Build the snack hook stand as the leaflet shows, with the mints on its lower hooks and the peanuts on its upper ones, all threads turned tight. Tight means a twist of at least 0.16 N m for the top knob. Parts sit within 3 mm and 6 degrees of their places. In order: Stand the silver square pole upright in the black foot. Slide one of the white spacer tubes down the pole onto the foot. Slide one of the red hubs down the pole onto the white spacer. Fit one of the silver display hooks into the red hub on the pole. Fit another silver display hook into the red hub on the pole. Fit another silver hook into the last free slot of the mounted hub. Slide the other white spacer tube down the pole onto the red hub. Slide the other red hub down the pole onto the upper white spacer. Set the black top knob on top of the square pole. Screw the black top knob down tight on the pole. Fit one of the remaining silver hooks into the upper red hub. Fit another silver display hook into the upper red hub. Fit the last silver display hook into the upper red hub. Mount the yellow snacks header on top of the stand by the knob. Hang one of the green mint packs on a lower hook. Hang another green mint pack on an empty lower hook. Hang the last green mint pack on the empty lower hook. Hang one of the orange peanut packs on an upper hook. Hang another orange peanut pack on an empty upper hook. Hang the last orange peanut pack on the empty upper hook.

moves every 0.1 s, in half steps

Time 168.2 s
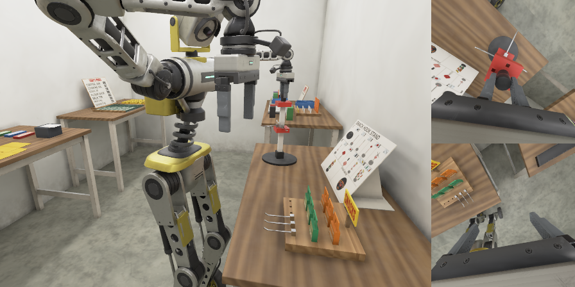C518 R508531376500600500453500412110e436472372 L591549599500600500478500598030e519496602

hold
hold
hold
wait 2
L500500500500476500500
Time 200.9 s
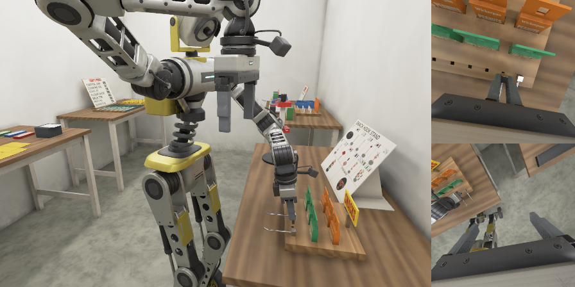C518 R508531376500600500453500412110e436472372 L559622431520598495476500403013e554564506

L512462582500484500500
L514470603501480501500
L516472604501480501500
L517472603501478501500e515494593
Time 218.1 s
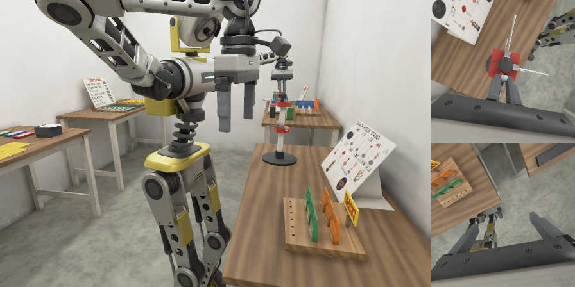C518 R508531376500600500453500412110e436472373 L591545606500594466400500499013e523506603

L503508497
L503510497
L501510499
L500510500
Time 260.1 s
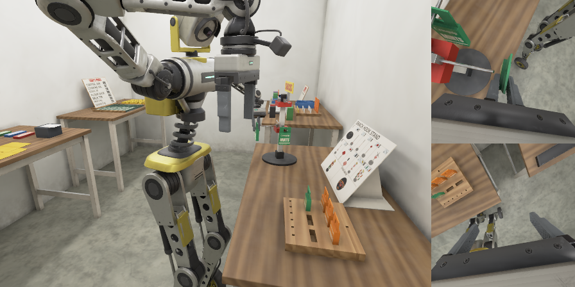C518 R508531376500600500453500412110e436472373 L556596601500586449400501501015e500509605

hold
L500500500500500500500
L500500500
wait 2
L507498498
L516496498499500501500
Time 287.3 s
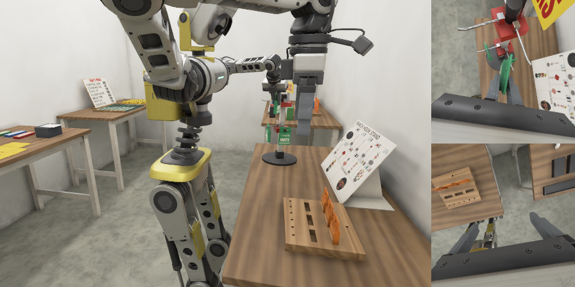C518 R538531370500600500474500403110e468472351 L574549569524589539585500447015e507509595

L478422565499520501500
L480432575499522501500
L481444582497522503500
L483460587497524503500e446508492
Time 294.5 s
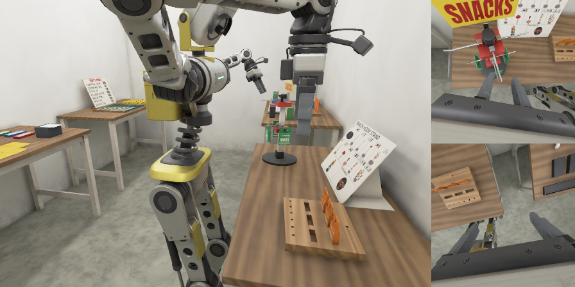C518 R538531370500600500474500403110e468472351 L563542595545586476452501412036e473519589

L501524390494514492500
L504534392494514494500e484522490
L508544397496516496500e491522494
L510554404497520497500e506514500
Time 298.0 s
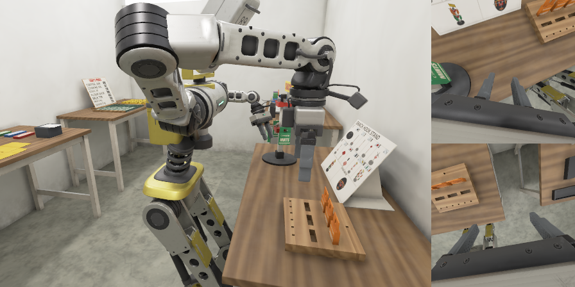C518 R541554372500600500477500403110e472494350 L563593550533587463425500433036e476542592

R500510500e499520501 L500510500e500526503
hold
R500500500
hold
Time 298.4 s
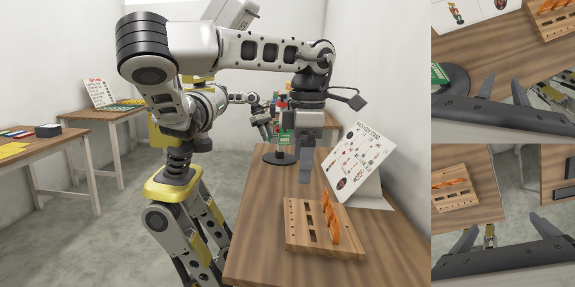C518 R541554372500600500477500403110e472496351 L563593550533587463425501433036e476545592

hold
L505496480500504500500
L512492456500508500500
L519488429501512501500
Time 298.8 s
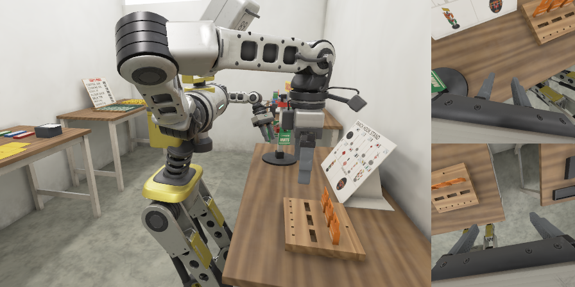C518 R541555372500600500477500403110e472496351 L565592543532587462423500436036e480544593

L521488409501516501500
L521492401500522500500e605486513
L520496399500524500500e612488505
L523498399500526500500
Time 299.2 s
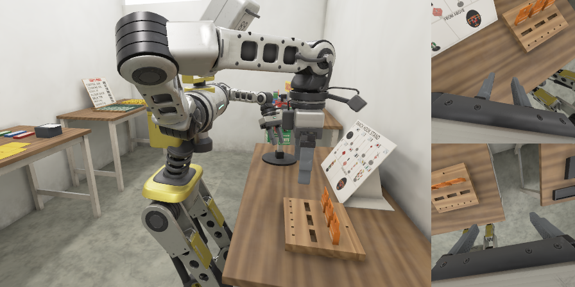C518 R541555372500600500477500403110e472496351 L569590524526588459415501448036e502541596

L524498398500528500500
L527498401499528499500
L531494402499528499500
L534490405497528500500
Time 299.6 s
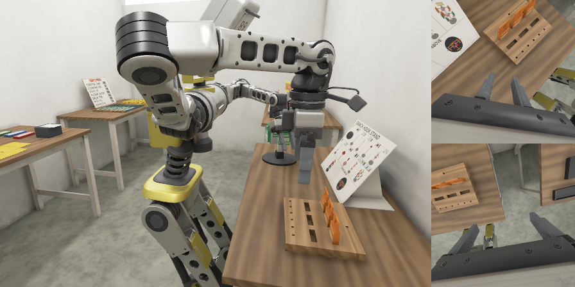C518 R541555372500600500477500403110e472496351 L576589500515587454405501470036e530535590

L537488405497528500500
L540488405497526500500
L541492406497526500500e589482425
L541496406499526499500e581486420
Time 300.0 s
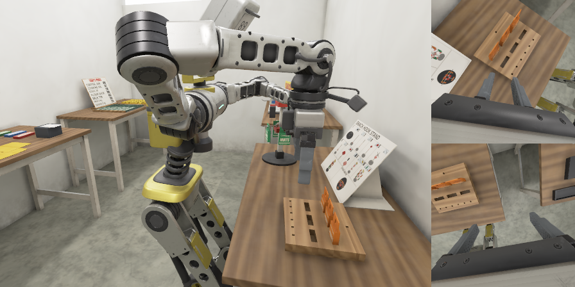C518 R541554372500600500477500403110e472496351 L585587479505587450401500489036e552531575

L541504409499526499500e572492414
L538516409497524500500
L536530412499524499500
L529548419499522499500
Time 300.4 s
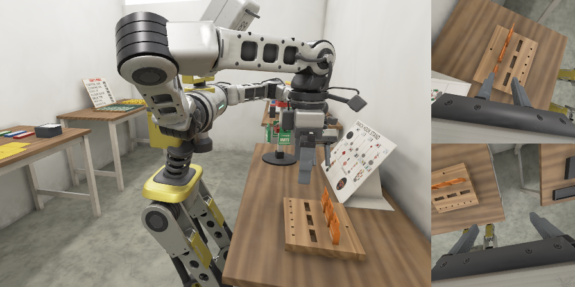C518 R541555372500600500477500403110e472496351 L593592459496586450400500508036e566532555

L523562428499520499500
L513576440500518500500
L506584450501516499500e516546438
L501574465501510499500e511536449
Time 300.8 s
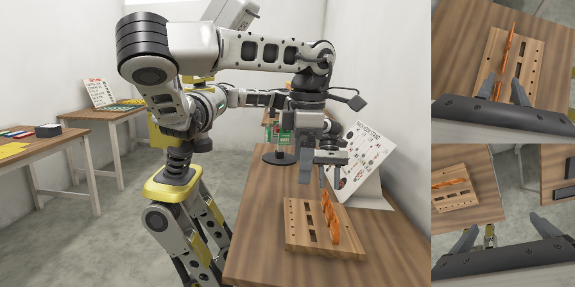C518 R541555372500600500477500403110e472496351 L595608446489586451402500522036e572542539

L498554479501506499500
L498528490
hold
L500500500500500500500
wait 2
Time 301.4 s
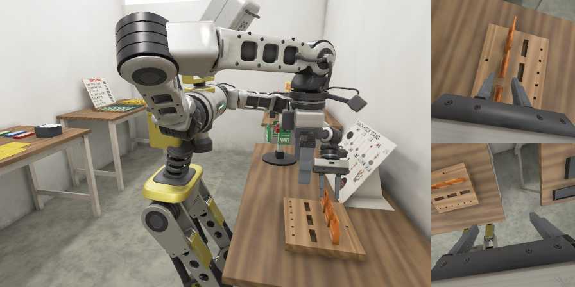C518 R541555372500600500477500403110e472496351 L595614444488587452403500523036e572546534

L497518492
L495536482
L494544477
L495538479
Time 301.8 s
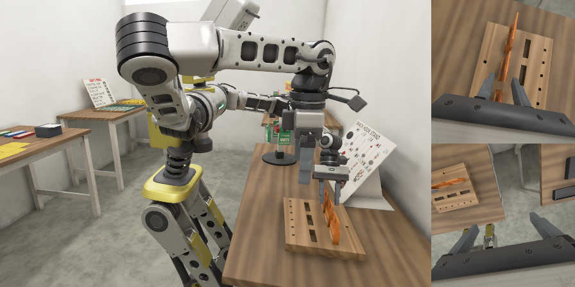C518 R541555372500600500477500403110e472496351 L594619442488587452403500523036e572550531

L497530483
L496524487
L498514493
L499508496
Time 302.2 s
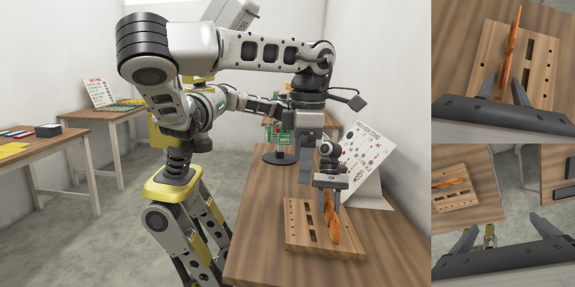C518 R541555372500600500477500403110e472496351 L593625438488587452403500523036e572553527

L500504497
hold
hold
L500500500499500499497
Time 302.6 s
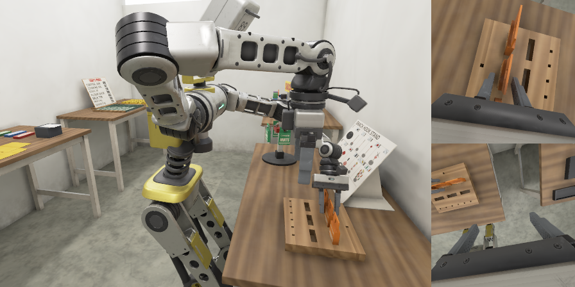C518 R541555372500600500477500403110e472496351 L593626438488587451403500524036e572553527

L500500500499500499496
L500500500500500500500
L500500500501500501497
hold
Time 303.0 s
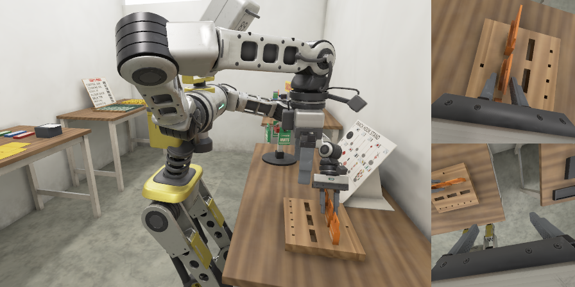C518 R541555372500600500477500403110e472496351 L593626438488587451403500523029e572553527

L500498500500500500497
hold
L501500501500500500497
hold
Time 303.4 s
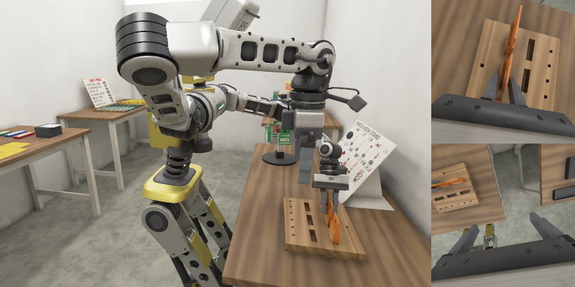C518 R541555372500600500477500403110e472496351 L593625438488587451403500524023e572553527

L500500500500500500497
hold
L500500500500500500497
hold
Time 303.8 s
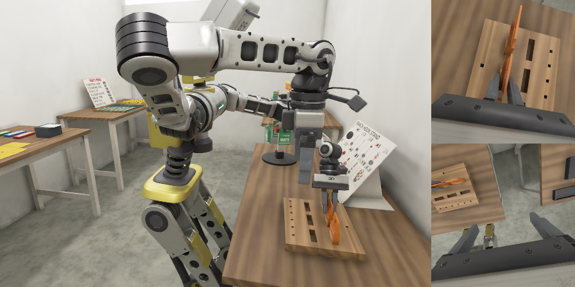C518 R541555372500600500477500403110e472496351 L593625438488587451403500524017e572553527

L500500500500500500497
hold
hold
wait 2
L500486500e501486504
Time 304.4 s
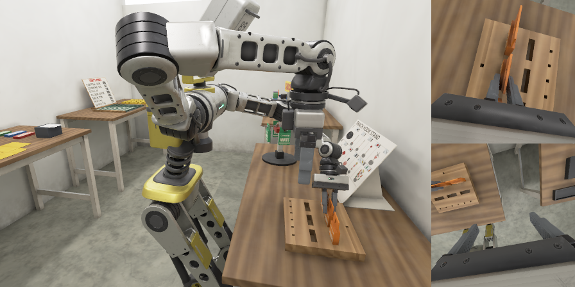C518 R541555372500600500477500403110e472496351 L593625438488587451403500524015e572553527

L500470500e504476504
L500454500e504470510
L499442501500498500500e504468513
L487432507500488500500e503456528
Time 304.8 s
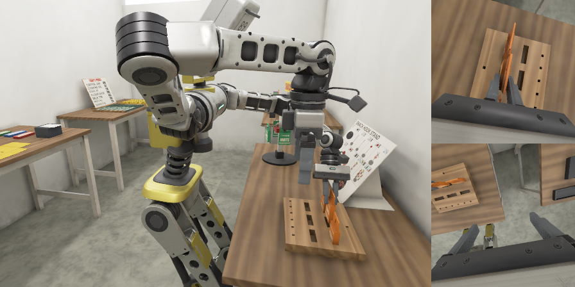C518 R541555372500600500477500403110e472496351 L593614438489587451402500522015e573547529

L478428514500478500500e501444537
L476428524500470500500e495438551
L484428537497466500500e489438554
L489434551499466501500
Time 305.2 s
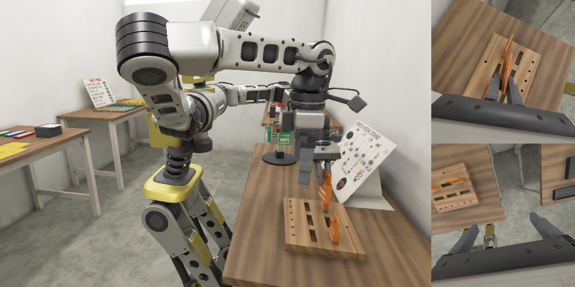C518 R541555372500600500477500403110e472496350 L589599445501586449400501499015e572534539

L498434559500464500500
L505440569501464501500
L510444576500464503500
L511450583501464501500
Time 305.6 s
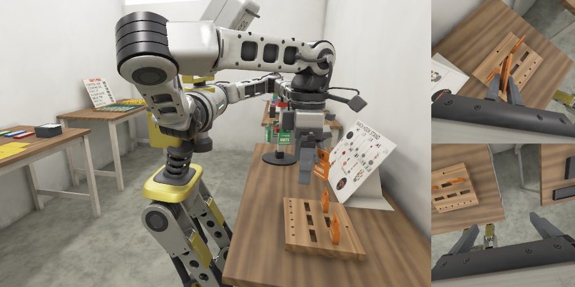C518 R541555372500600500477500403110e472496350 L590586461515586452404500472015e566525554

L510454588501464501500e453476571
L510458590500464500500
L508462595500464500500
L507464596501464501500
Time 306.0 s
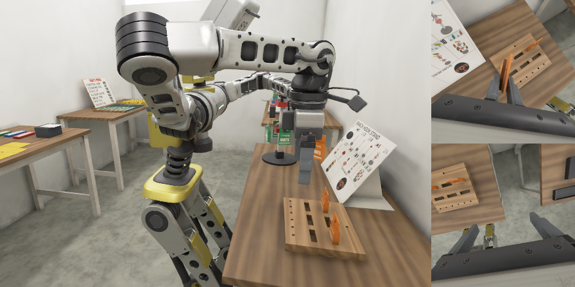C518 R541555372500600500477500403110e472496350 L592577478526586456414501450015e554523570

L506466598501464501500
L501468599501464501500
L497472600501464501500
L494474601501464501500
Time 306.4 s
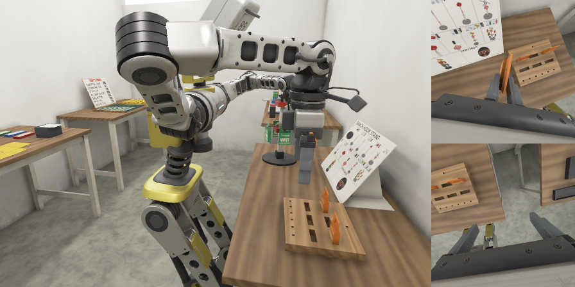C518 R541555372500600500477500403110e472496350 L592570503537587467433500426015e540526583

L492476601501464501500
L489476601503464500500
L487478602503464500500
L489480601500466500500
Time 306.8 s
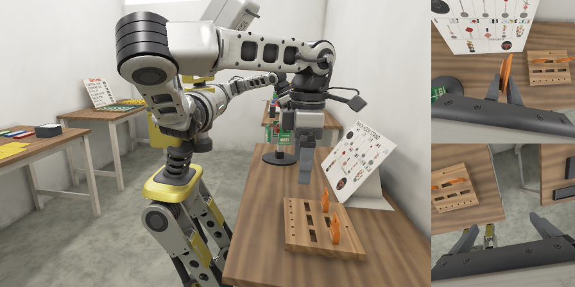C518 R541555372500600500477500403110e472496350 L589565525545587478456500410015e524533592

L489482601500464500500
L492484603501464501500e445540511
L494484603501464501500e452540509
L500486606500464500500e460534503
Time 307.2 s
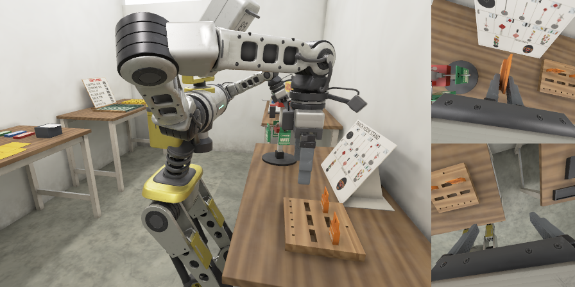C518 R541555372500600500477500403110e472496351 L587561547548587491481500402015e511542595

L506488603501466499500e467524502
L510492585501472499500e480514500
L509494559501480499500e489506500
L506496531501490501500e496500501
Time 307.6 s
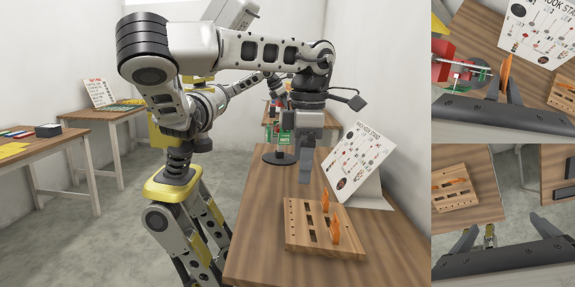C518 R541554372500600500477500403110e472496351 L589559564550587500500500400015e506546595

L502498510501496501500
L500500500
hold
hold
L503500508
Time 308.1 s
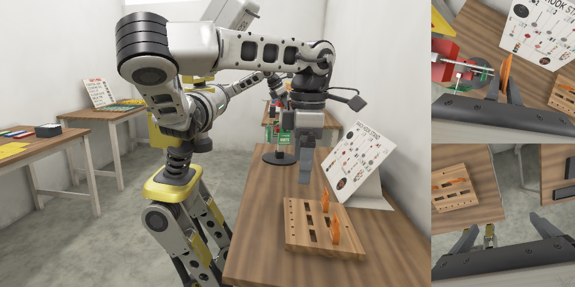C518 R541555372500600500477500403110e472496351 L589559564550587501501501400015e506546595

L505498518500498500500
L502498524
L500500525
L500502525
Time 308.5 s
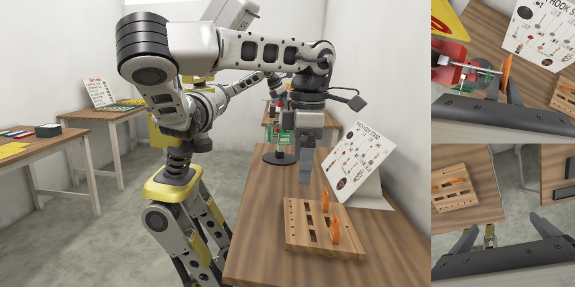C518 R541555372500600500477500403110e472496351 L589559568549587501502501400015e505546595

L499502527
L499504530
L500506534
L500506534e490514499
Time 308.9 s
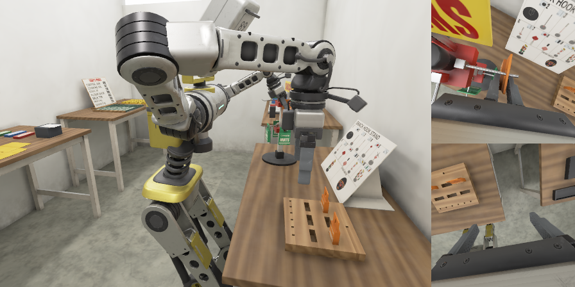C518 R541555372500600500477500403110e472496351 L589560575549587501502500400015e503548595

L499502530e493514499
L500500520
L502500510
L500500503
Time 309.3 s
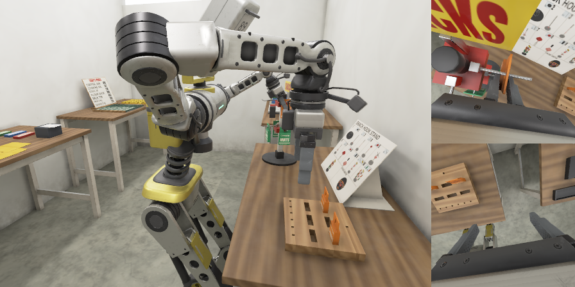C518 R541555372500600500477500403110e472496351 L589561580549587501502500400015e502549595

hold
hold
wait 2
L499504499
L499506499
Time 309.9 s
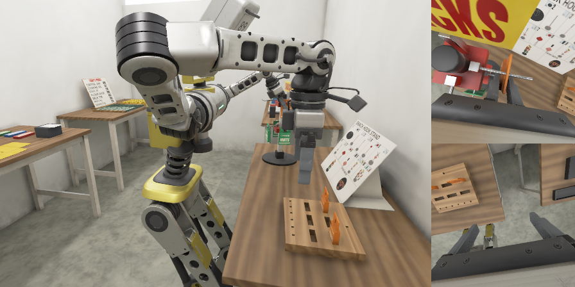C518 R541555372500600500477500403110e472496351 L589561580549587501502501400015e502549595

hold
L500502500499500499520
hold
hold
